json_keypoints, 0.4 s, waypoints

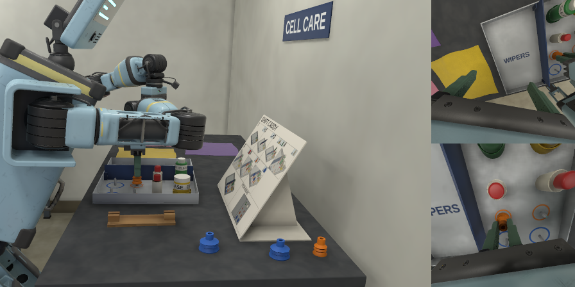R 349 73 57, 0 0 -100, -25 -97 0, 18. L 469 268 207, 0 -1 -100, -77 -64 1, 110. Base. Camera -8 -1172 462, 45 86 -22, 89 -45 5
{"right": {"points": [349.3, 72.7, 177.4, 354.1, 91.2, 57.5, 344.7, 54.8, 57.4]}, "left": {"points": [469.1, 269.0, 326.7, 418.5, 226.7, 207.2, 518.7, 309.5, 206.1]}, "base": [0.0, 0.0, 0.000]}

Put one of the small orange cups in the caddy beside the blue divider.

{"right": {"points": [349.6, 72.0, 169.0, 354.0, 91.2, 49.2, 344.9, 54.9, 48.9]}, "left": {"points": [469.2, 268.5, 326.8, 418.5, 226.4, 207.3, 518.5, 309.5, 206.4]}, "base": [0.0, 0.1, 0.000]}
